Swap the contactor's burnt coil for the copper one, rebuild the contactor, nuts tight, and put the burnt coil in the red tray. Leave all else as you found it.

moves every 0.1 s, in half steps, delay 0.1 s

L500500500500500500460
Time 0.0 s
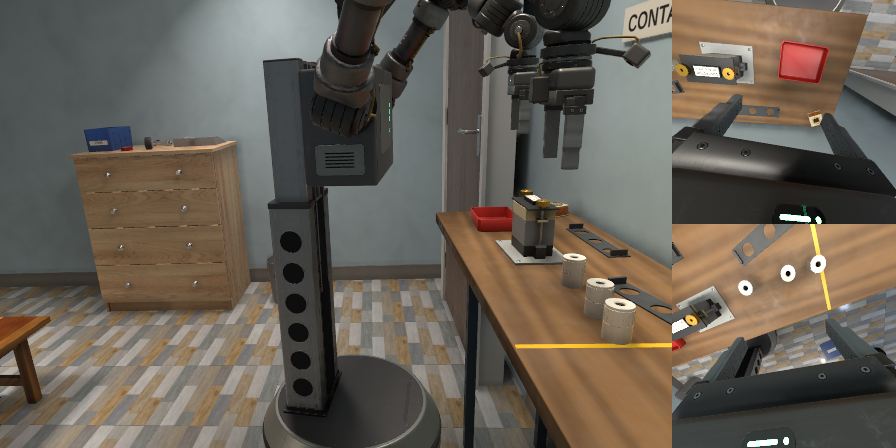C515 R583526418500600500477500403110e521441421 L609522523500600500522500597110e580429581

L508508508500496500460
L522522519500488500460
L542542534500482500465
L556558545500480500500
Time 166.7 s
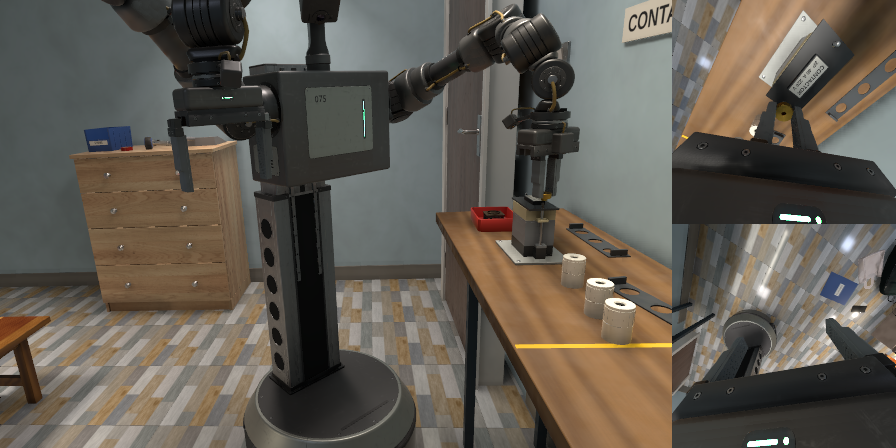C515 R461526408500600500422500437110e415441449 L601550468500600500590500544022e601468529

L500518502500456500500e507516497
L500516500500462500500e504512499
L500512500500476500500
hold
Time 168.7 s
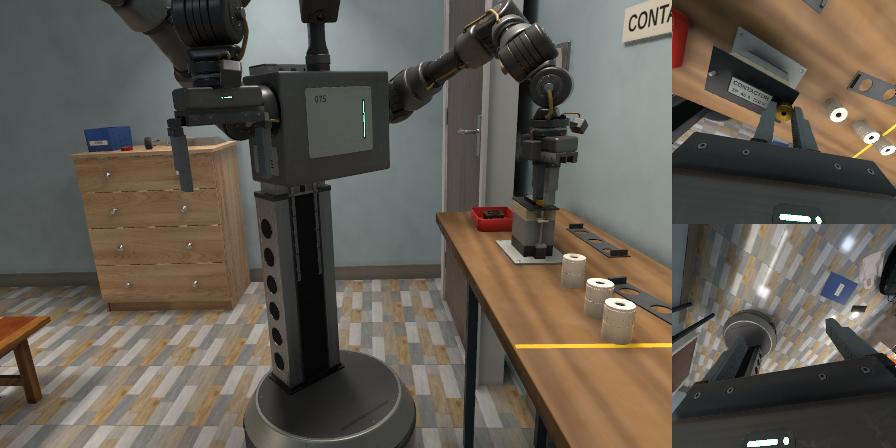C515 R461526408500600500422500437110e415441449 L601553468500600500510500400022e599465529

L500502500500618500500e504504501
L500502500500620502500e504504501
L500502500500618502500e502502500
L500502500500618500500e500502500
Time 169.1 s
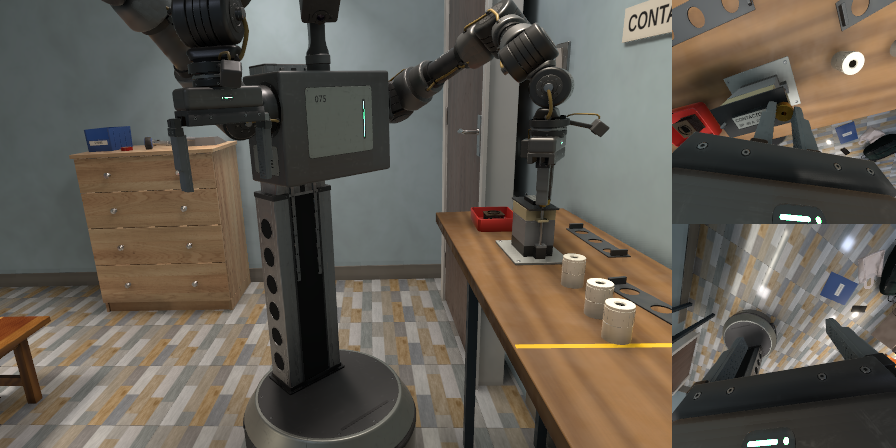C515 R461526408500600500422500437110e415441449 L601553468500600500427500432022e599465529

L500502500500618500500e502500502
L500502500500618500500e500498502
L500502500500618500500e500498502
L500502500500618500500e502502502
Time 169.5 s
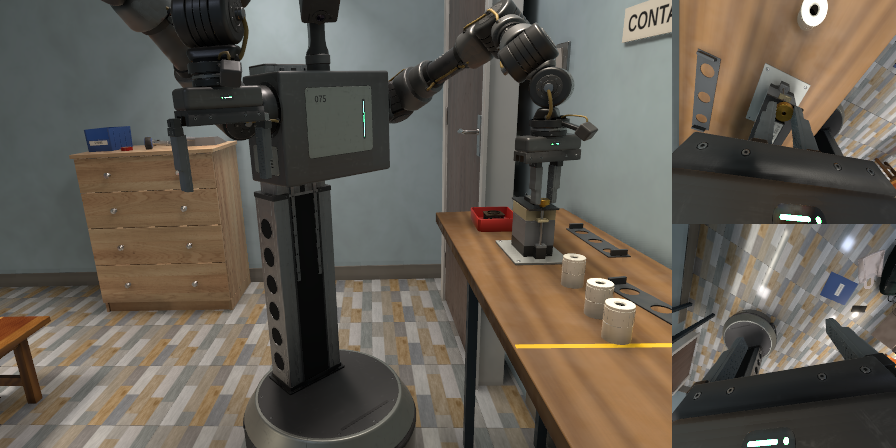C515 R461526408500600500422500437110e415441449 L601553468500600500400500496022e599464529

L500502500500618502500e504504501
L502502500500618502500e502500500
L502500500500618500500e502498502
L502500500500618500500e500500500
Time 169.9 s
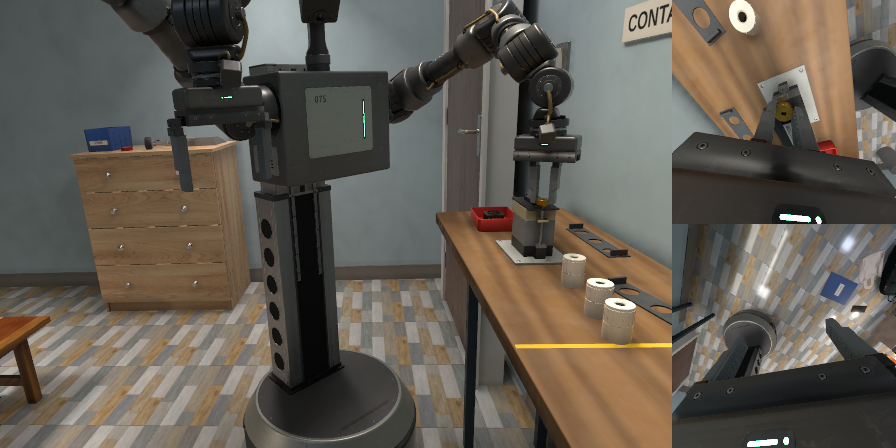C515 R461526408500600500422500437110e415441449 L601553468500600500437500578022e599464529

L502500500500616500500
L502500500500608500500
L502500500500570500500
L502500500500530500500
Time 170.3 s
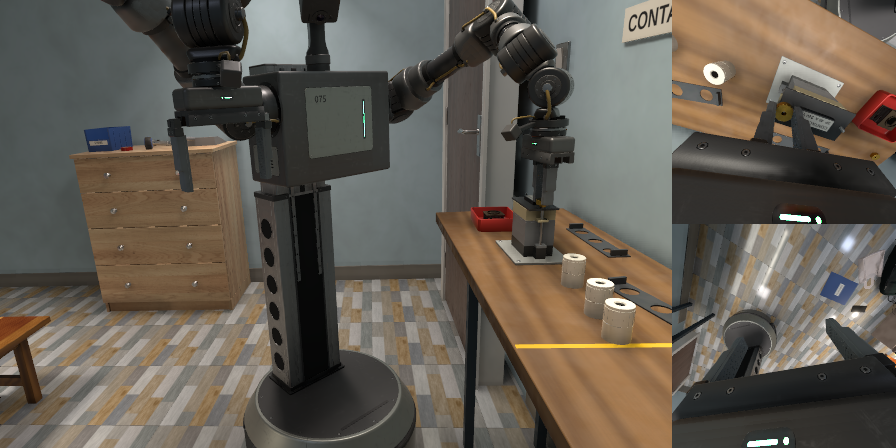C515 R461526408500600500422500437110e415441449 L601553468500600500502500600022e598463529

hold
hold
L502500500500498500510
hold
hold
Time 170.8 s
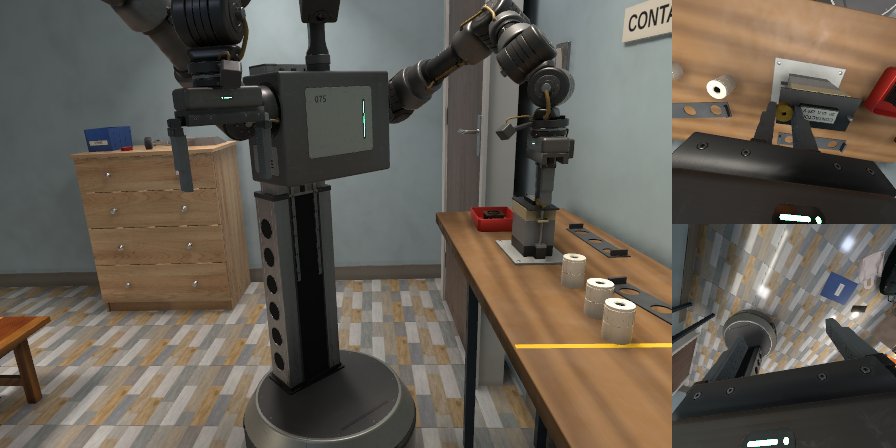C515 R461526408500600500422500437110e415441449 L601553468500600500515500599022e597462529

hold
L500500500500492500500
L500500500500456500500
L500500500500416500500
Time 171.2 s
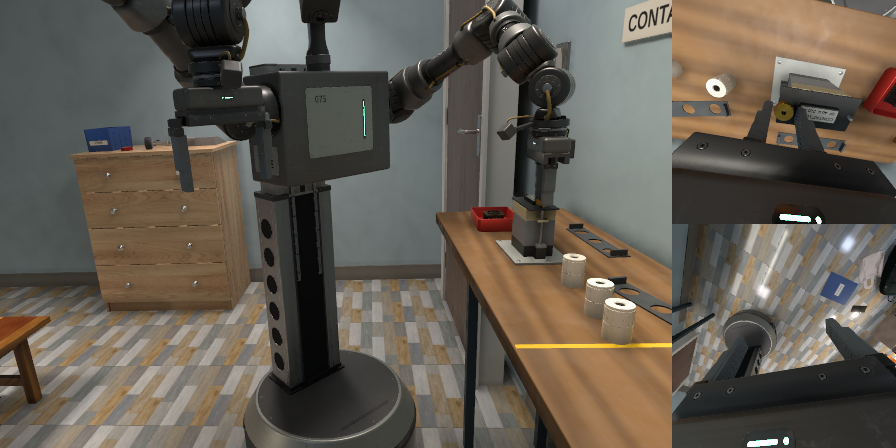C515 R462526408500600500422500437110e415441449 L601553468500600500512500599032e598462529

L500500500500392500500
L500500500500388500500
L500500500500388500500
L500500500500386500500
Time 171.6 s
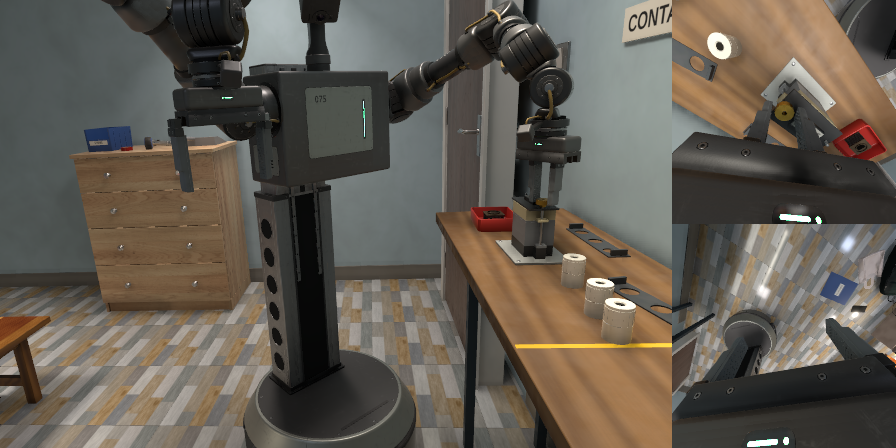C515 R462526408500600500422500437110e415441449 L601553468500600500440500580032e601467529

L500500502500386500500e509518498
L500500500502386500500e500506498
L500500500500388500500e498502498
L498500500500386500500e498498500
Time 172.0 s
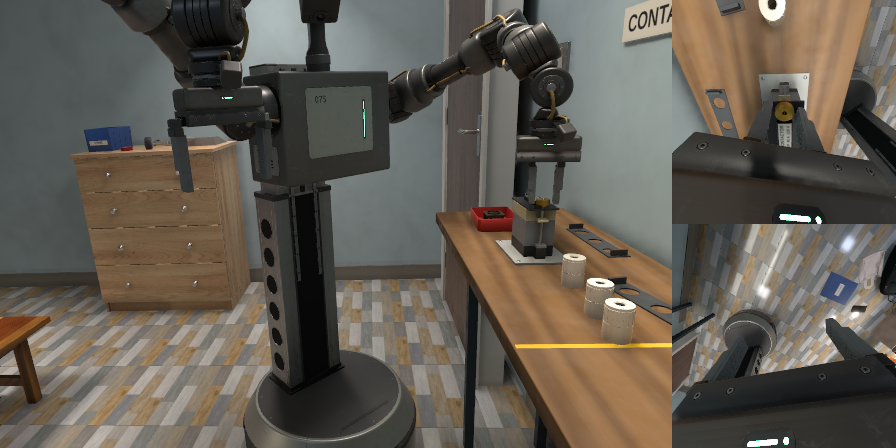C515 R461526408500600500422500437110e415441449 L602553468500600500403500523032e602470529

L500500502500386500500
L500498500500388500500e500500500
L500500500500386500500e498496500
L500500500500386500500e498496500
